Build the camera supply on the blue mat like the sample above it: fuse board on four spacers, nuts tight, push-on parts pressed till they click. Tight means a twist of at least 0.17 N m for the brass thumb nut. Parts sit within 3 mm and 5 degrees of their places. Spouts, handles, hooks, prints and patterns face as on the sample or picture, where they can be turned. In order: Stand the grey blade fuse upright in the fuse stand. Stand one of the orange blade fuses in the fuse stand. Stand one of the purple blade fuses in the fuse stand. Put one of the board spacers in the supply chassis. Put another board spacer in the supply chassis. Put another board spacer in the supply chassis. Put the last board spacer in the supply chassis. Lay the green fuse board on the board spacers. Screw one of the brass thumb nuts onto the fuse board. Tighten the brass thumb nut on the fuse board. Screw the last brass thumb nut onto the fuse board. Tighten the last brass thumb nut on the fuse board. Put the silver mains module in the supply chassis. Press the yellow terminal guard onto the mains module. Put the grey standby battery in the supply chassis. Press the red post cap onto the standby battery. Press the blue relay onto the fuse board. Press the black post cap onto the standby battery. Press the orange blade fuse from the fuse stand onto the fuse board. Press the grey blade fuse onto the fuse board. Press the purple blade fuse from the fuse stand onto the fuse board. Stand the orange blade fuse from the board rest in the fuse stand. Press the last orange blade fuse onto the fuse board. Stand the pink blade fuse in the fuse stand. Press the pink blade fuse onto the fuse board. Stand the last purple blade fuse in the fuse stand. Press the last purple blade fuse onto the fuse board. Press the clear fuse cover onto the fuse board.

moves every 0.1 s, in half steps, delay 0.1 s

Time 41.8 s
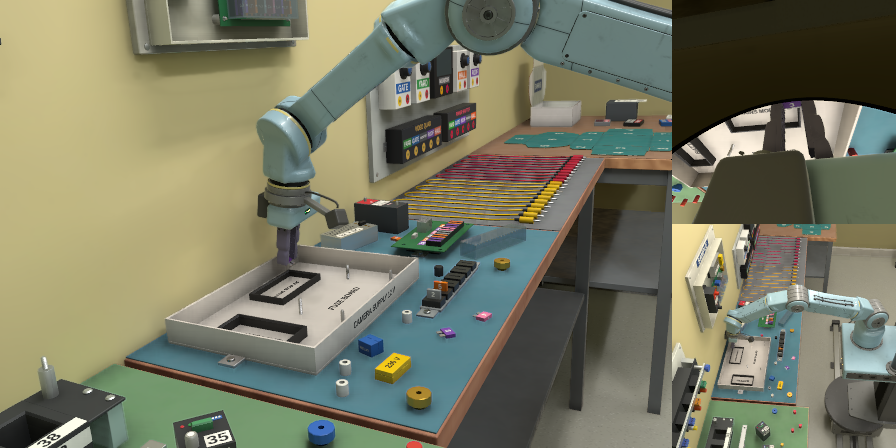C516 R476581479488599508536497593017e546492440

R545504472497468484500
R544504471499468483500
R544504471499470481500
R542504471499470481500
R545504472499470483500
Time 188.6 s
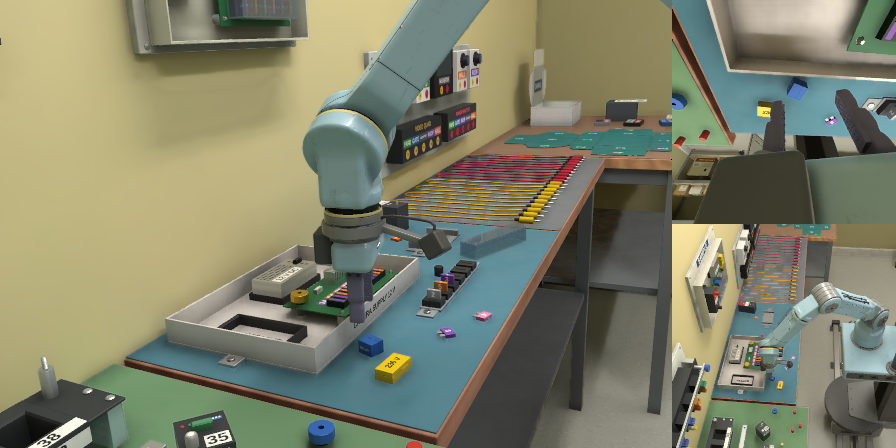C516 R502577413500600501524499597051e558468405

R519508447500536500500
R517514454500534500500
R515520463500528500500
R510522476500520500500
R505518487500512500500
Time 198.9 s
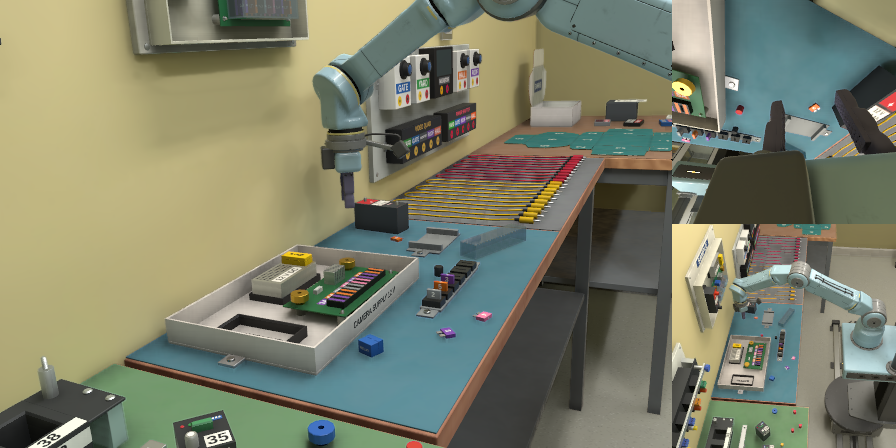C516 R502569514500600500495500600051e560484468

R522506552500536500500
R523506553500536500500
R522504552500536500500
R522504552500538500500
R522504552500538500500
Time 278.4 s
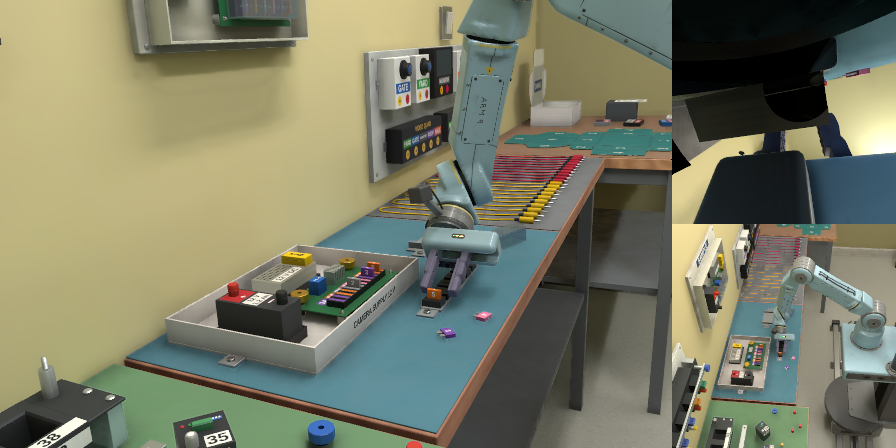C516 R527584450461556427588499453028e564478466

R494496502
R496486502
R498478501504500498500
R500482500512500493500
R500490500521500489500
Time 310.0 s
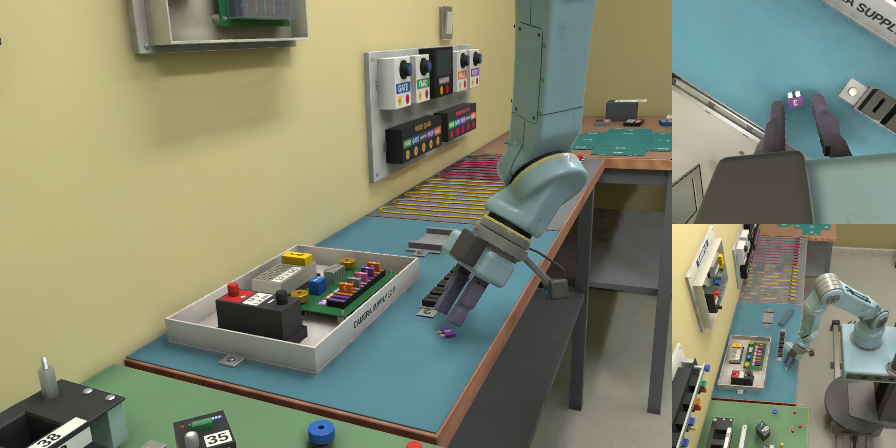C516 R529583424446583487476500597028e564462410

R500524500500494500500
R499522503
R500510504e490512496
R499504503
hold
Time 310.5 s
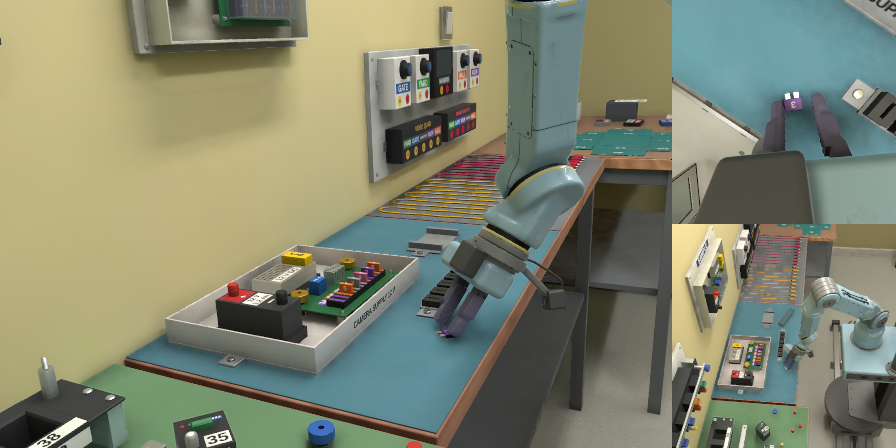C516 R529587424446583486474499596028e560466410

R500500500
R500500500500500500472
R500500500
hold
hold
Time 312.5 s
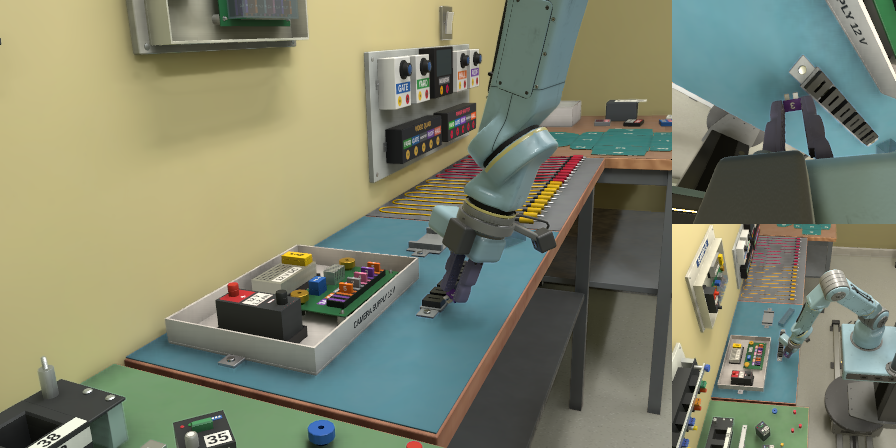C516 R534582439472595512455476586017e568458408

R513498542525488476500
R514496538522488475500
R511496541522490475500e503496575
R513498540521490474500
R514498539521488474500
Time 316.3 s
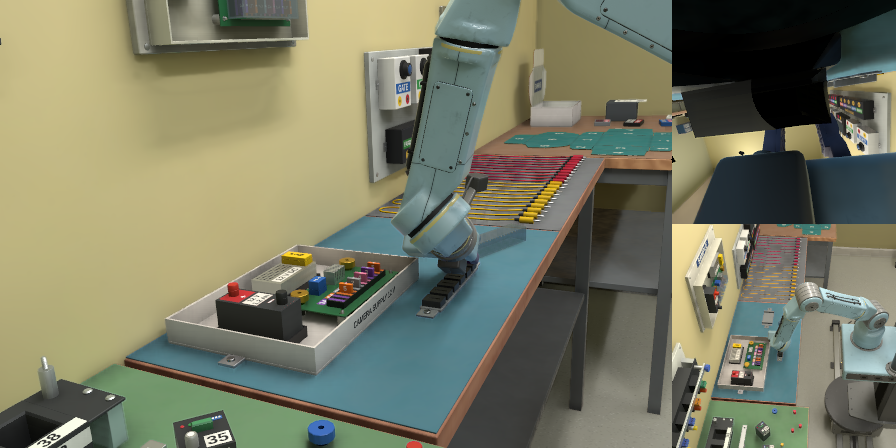C516 R547583479541556572412503547028e550479424

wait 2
R504498498
R506496498
R504486498
R502480499496500502500
R500484500488500507500
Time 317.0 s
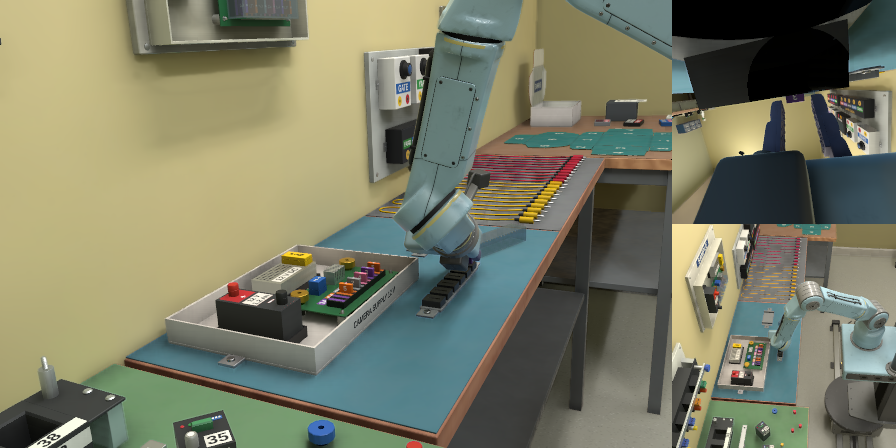C516 R548581479541556572412503547028e551478424

R500490500479500513500
R500492500472500516500
R500494500468500518500
R499494503467500518500
R501492502467502518500
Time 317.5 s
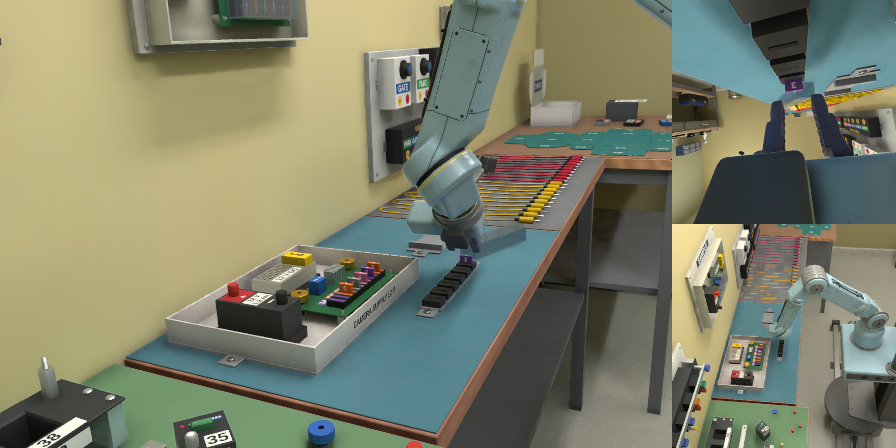C516 R548579479532576557412502547028e560467433

R503492501467502518500
R501494502467500518500
R501498502467500518500
R501502502467500520500
R501506502467500520500
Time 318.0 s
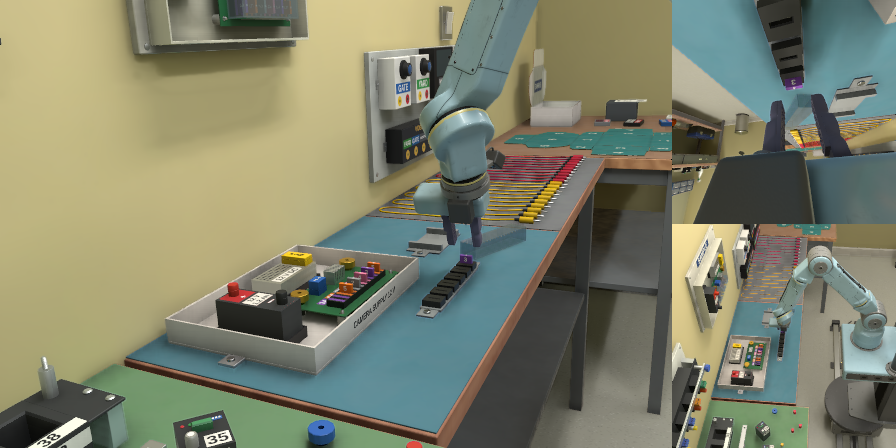C516 R548577479517594530412501547028e574458449

R501508502467500518500
R501508502469502515500
R500506500475502513500
R500504500482500510500
R500502500490500507500
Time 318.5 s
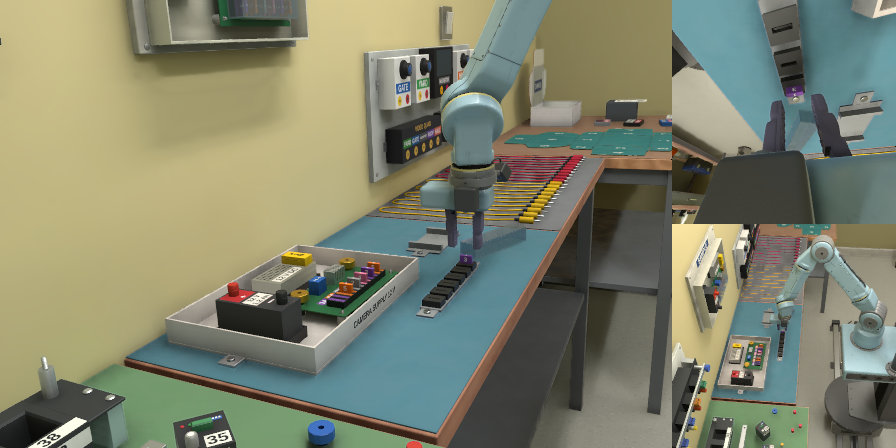C516 R548579480503600504412500547028e587458467

R500502500495500504500
hold
hold
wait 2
R500518500
R498534501
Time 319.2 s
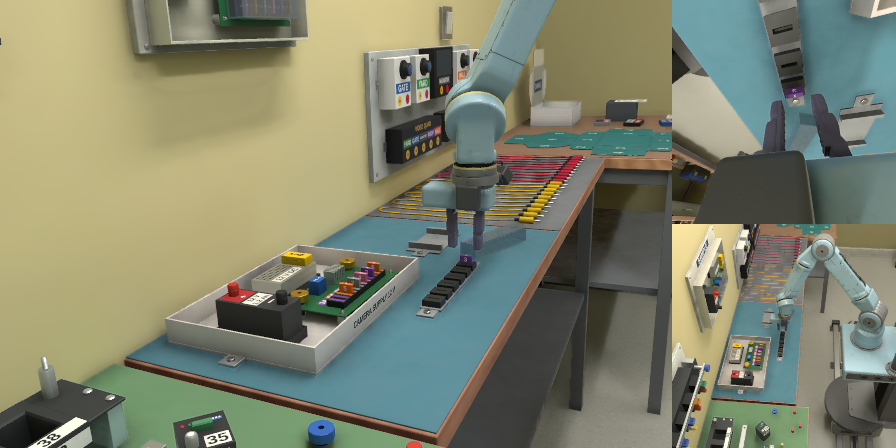C516 R548579480500600501412500547028e590458471

R496530502
R496514502
R498504501
hold
hold
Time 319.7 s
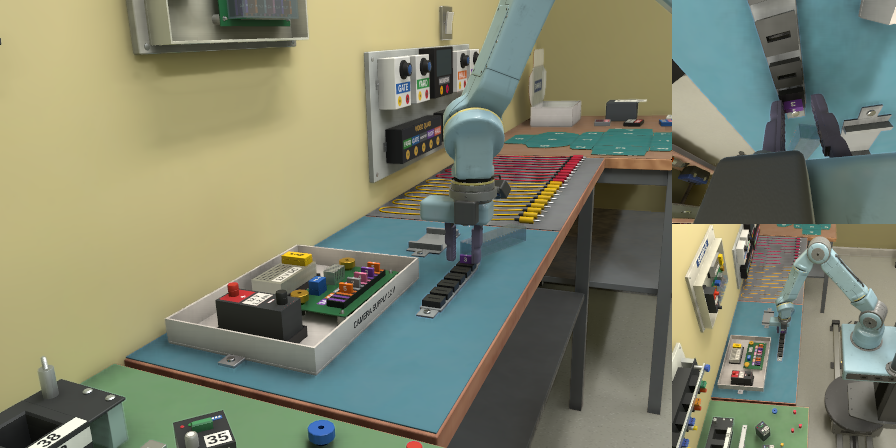C516 R548585480500600501412500547028e586462473

R500500500500500500472
hold
hold
hold
hold
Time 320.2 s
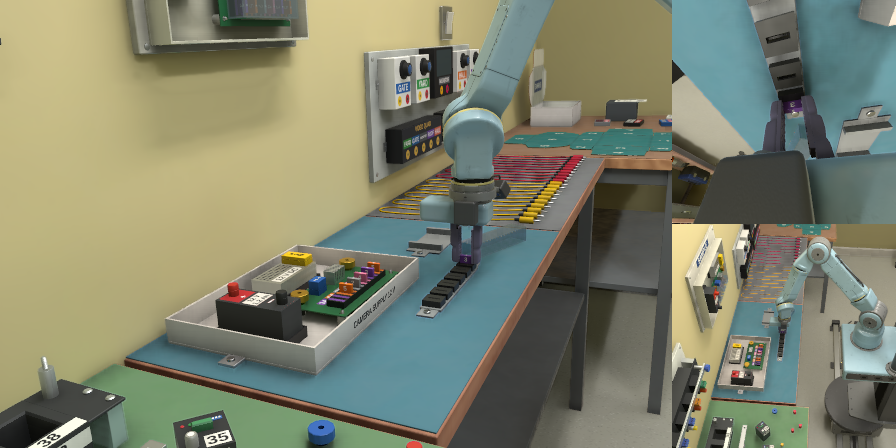C516 R548585480500600501412500547018e586462473

hold
hold
hold
R500486500
R500474500
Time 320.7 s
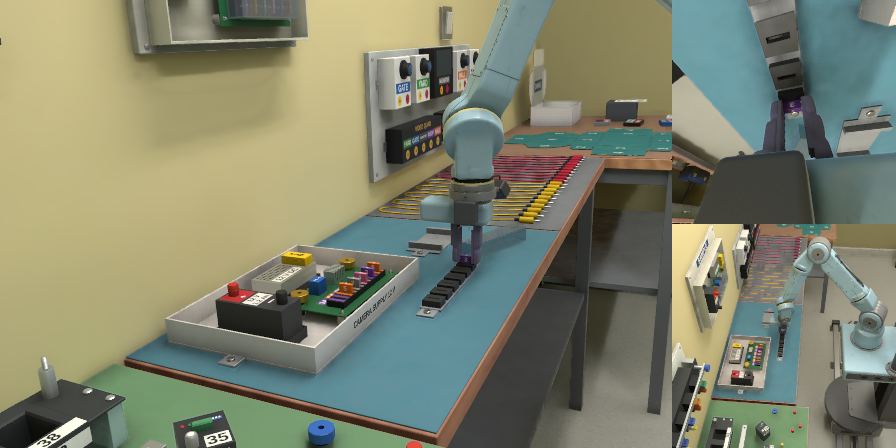C516 R548585480500600501412500547017e586462473

R500464500
R499460498497504499500
R494464496499516498500
R489472494500526500500
R482480488500532500500
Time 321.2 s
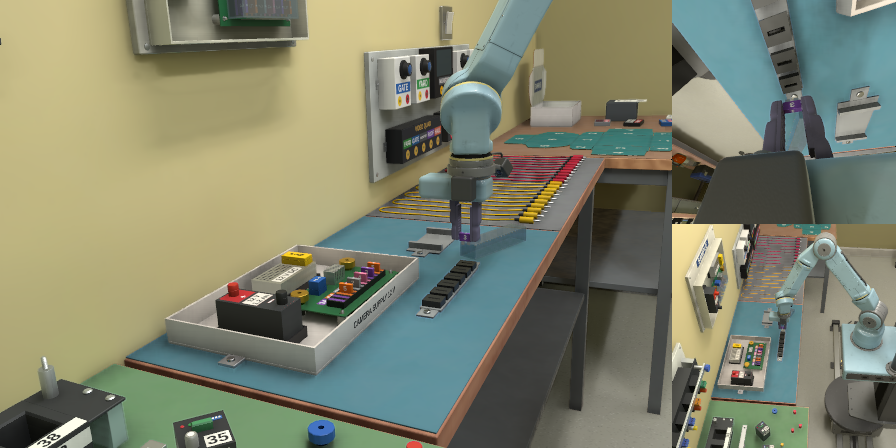C516 R547575479501600500416500554017e591457470

R479486487500536500500
R477492486500536500500
R479492485500538500500
R478494483500538500500
R476496484500536500500
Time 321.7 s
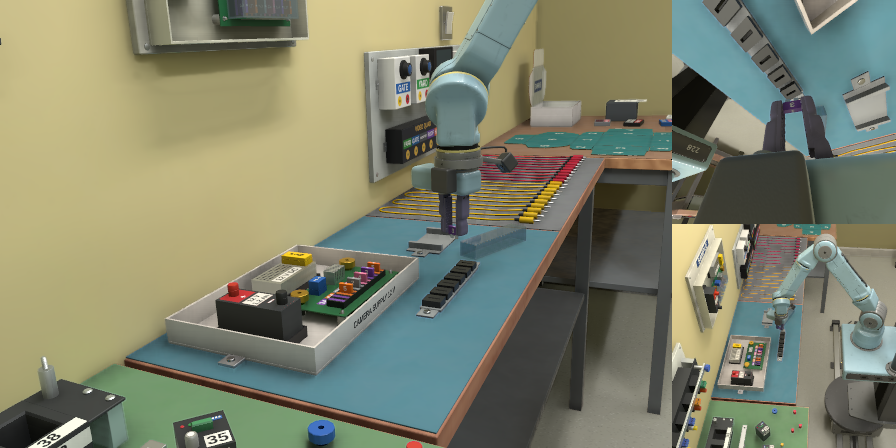C516 R541572475500600500439500579017e588455465

R476500484500536500500
R476500484500538500500
R476500484500538500500
R479500485500536500500
R479500485500536500500
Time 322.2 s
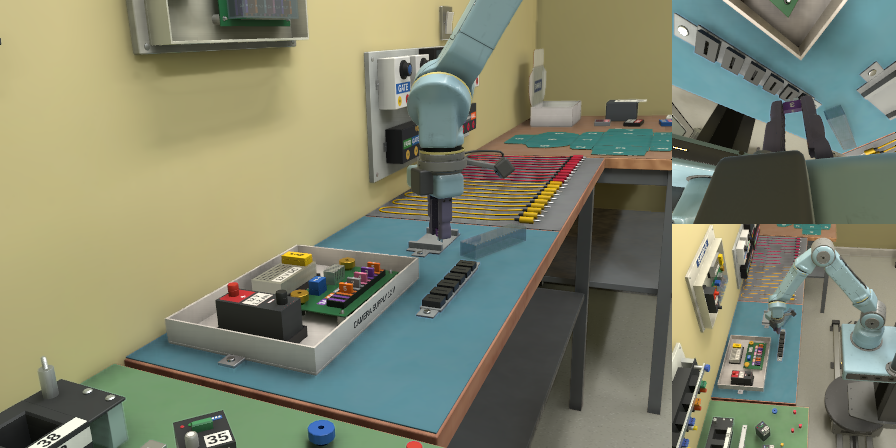C516 R535572471500600500470500596017e583456459

R476500484500538500500
R476500484500538500500
R479502485500536500500
R479502485500536500500
R476500484500536500500
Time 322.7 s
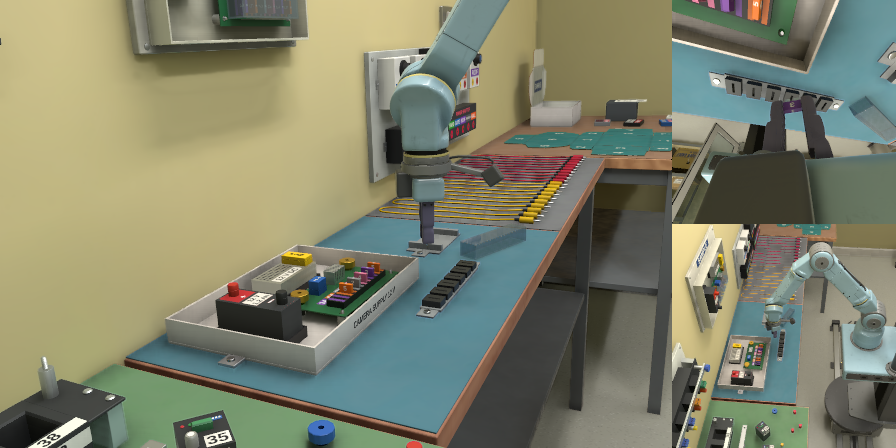C516 R528572467500600500506500600017e578457453

R476500484500536500500
R476500484500538500500
R479502485500538500500
R477500486500536500500
R476500484500536500500
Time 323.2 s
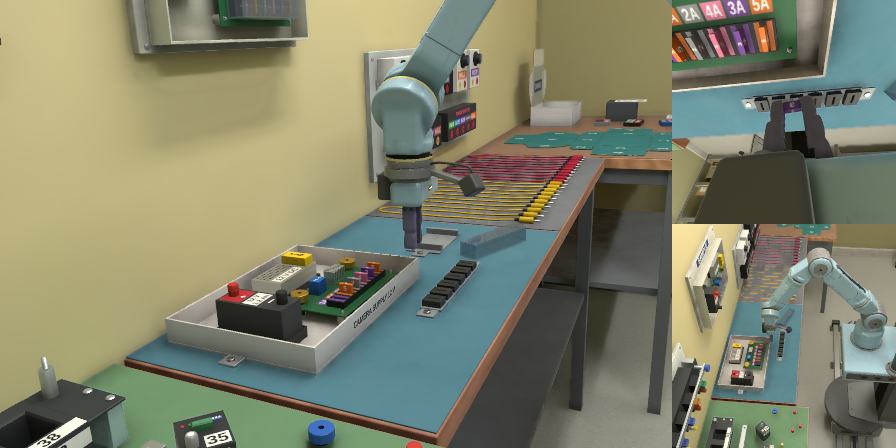C516 R522572463500600500540500591017e572458447

R478502483500538500500
R478502483500538500500
R477500486500536500500
R477500486500536500500
R478502483500538500500
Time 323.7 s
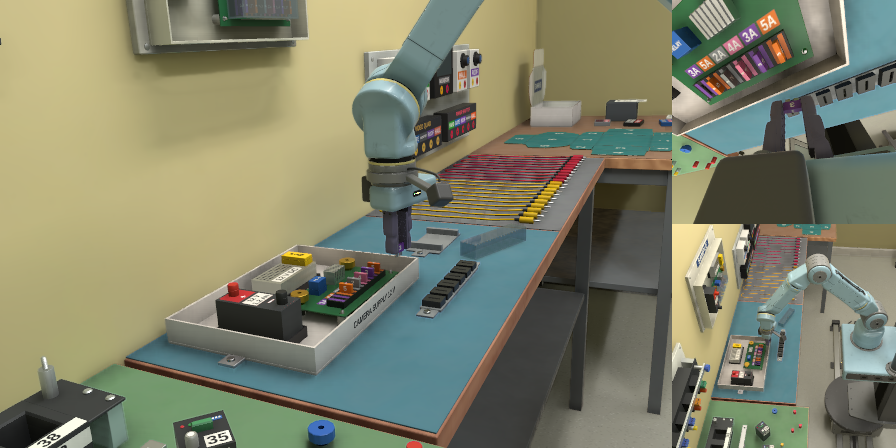C516 R516572459500600500570500572017e568461440

R476502484500538500500
R476500484500536500500
R477500486500536500500
R479500485500536500500
R478502483500538500500
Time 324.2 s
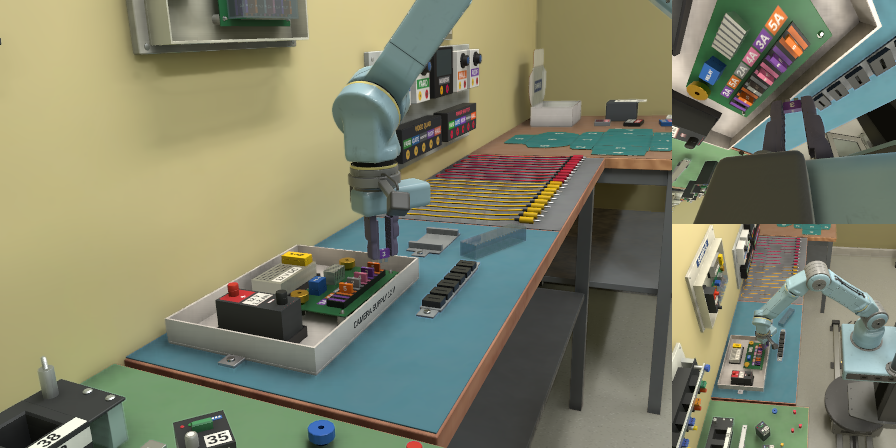C516 R509572454500600500591500543017e563463434

R478502483500538500500
R477500486500536500500
R477500486500536500500
R476502484500536500500
R478504483500538500500
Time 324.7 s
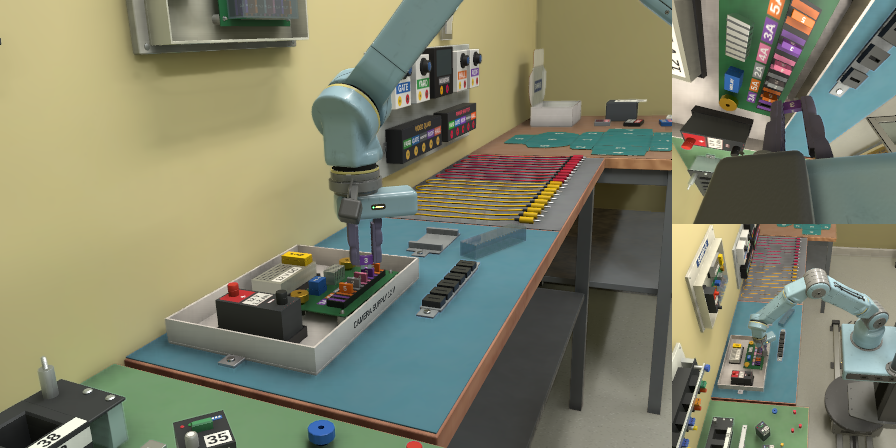C516 R503572450500600501600500508017e559467427

R479504485500538500500
R479506485498536501500
R477508486498536501500
R477510486500536500500
R481514486500532500500
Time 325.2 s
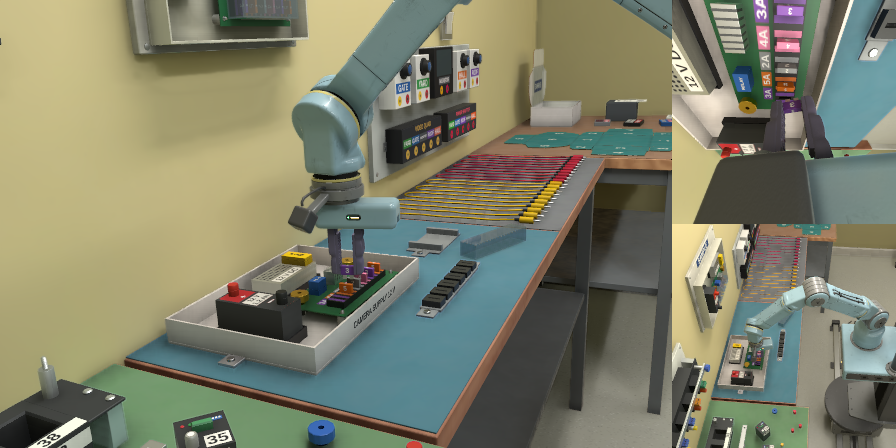C516 R497574446500600500596500473017e555471421

R485516489500528500500
R491516495500520500500
R497510497500512500500
R500506500
R500502500
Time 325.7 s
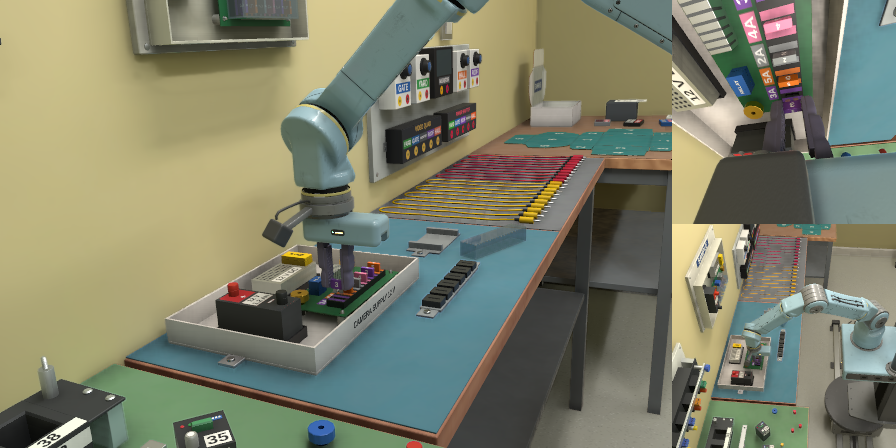C516 R494577444500600500589500454017e552476417

hold
hold
R500504500
R500510500
R500510500
R500510500
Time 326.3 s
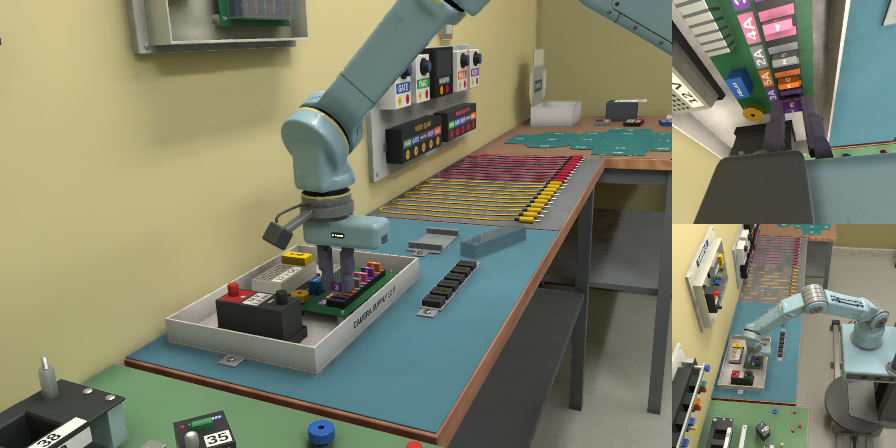C516 R494579444500600500589500454017e552477417

R500514500
R500522500
R502526499
R502530499
R502524499500500500500
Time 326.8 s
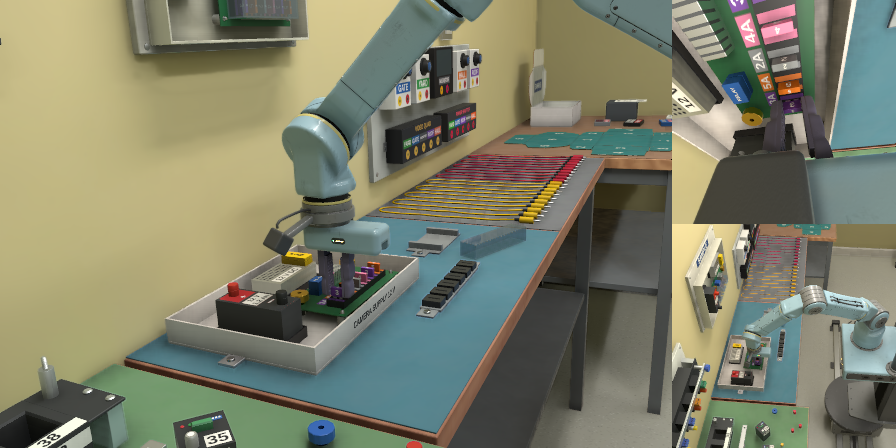C516 R494581444500600500589500454017e551478417

hold
hold
R500510500
R500498500
R500496500
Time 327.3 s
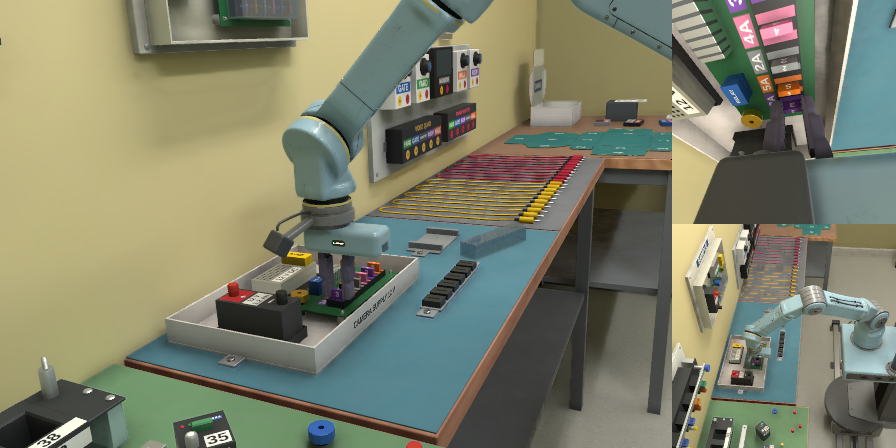C516 R494581444500600500589500454017e551478417

hold
hold
R500500500
hold
hold
hold
R500500500500500500510
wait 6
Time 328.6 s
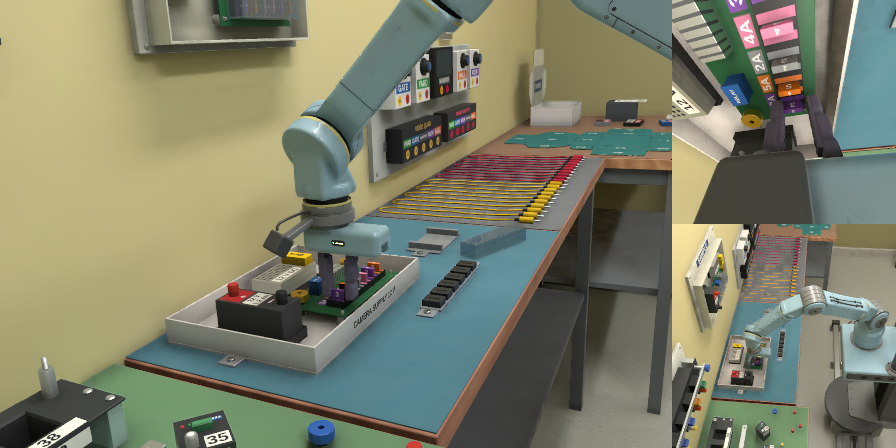C516 R494581444500600500589500454028e551478417

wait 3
R498496501
R496490502
R496482502
R502476506
R519470520500504500500
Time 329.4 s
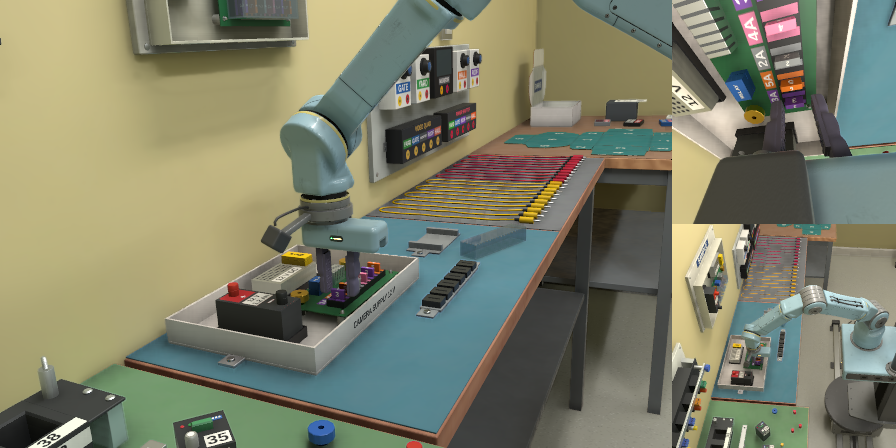C516 R493579444500600500589500454028e551477417

R538466538500508500513
R556478555500510500500
R567492565500512500500
R572502572500514500500
R572504574500514500500
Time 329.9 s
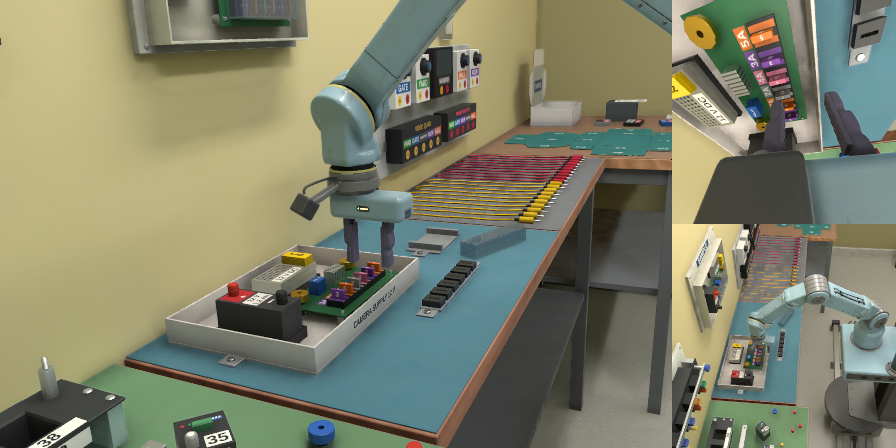C516 R505573456500600500585500448041e558469423

R572506572502512499500
R571506570502512499500
R572506572500512500500
R572506572500512500500
R572506572499514498500
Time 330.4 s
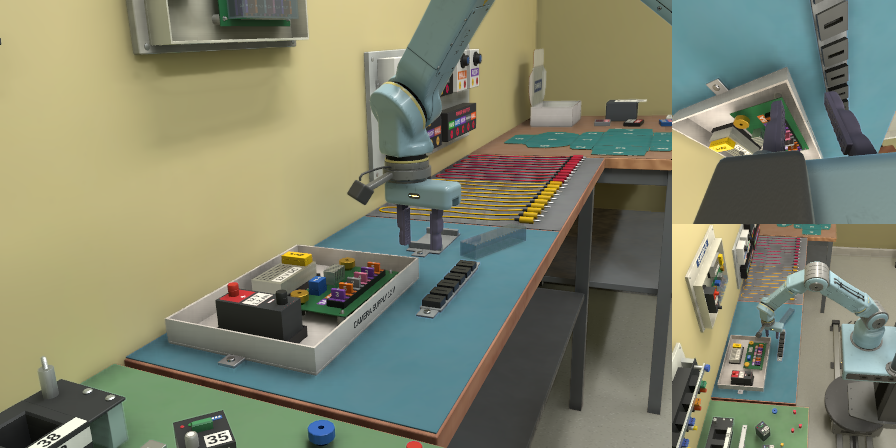C516 R525574475499600500578501438041e564464435

R571506570499514498500
R571506570500512500500
R571506570500512500500
R572506572500512500500
R568506569500512500500
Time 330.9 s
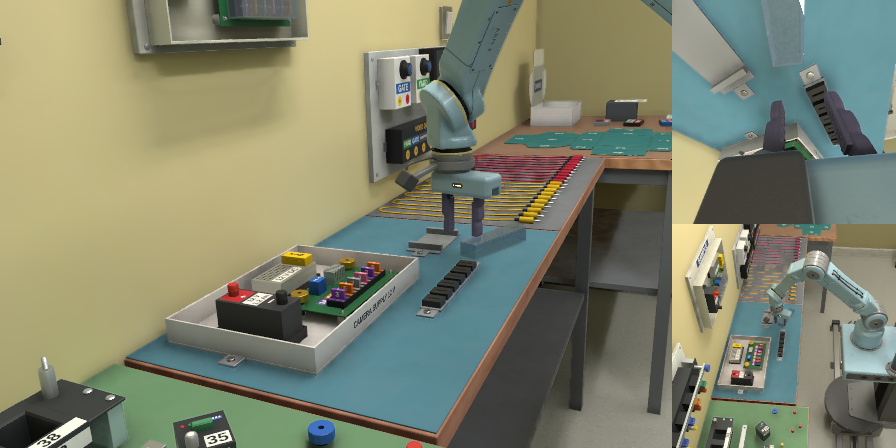C516 R544576495500600500570500428041e570462450

R562506560502512499500
R551508548502510499500
R533510532
R516512517500504500500
R505510507
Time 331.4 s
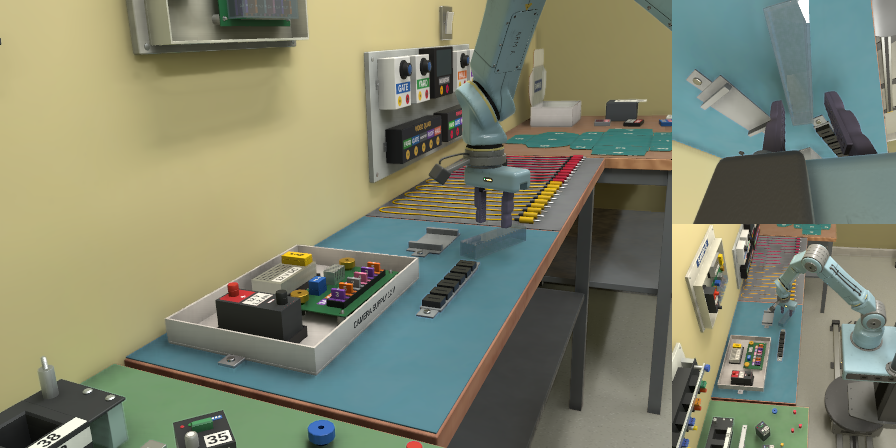C516 R559578510500600501563501423041e575463461

hold
hold
hold
R500514500
R500528500
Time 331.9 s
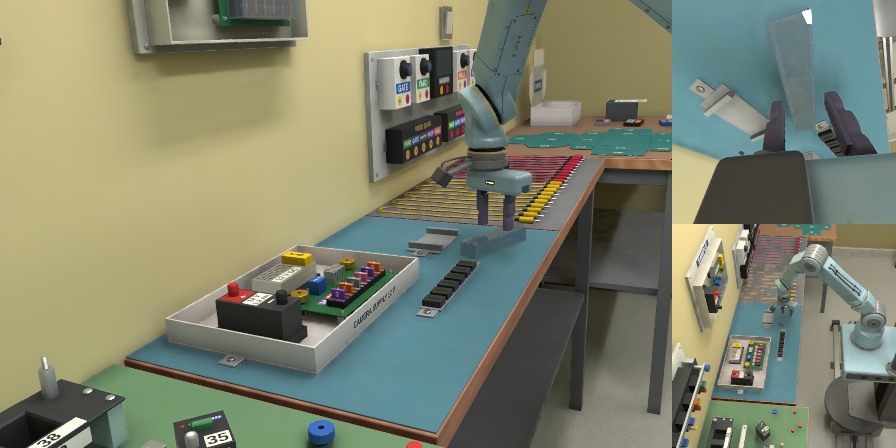C516 R560579510500600501562501422041e575464462

R500532500
R500526500
R501518497
R503510497
hold
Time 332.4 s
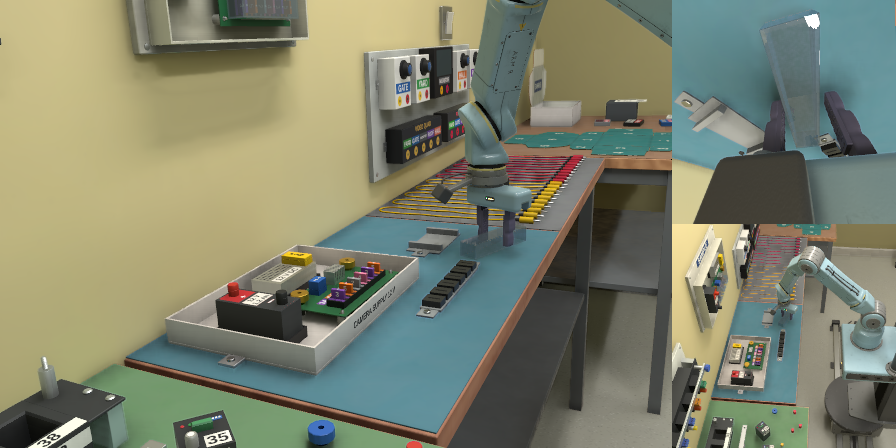C516 R560586510500600501562500422041e573468466

hold
R499500498500500500489
hold
R500500500
hold
hold
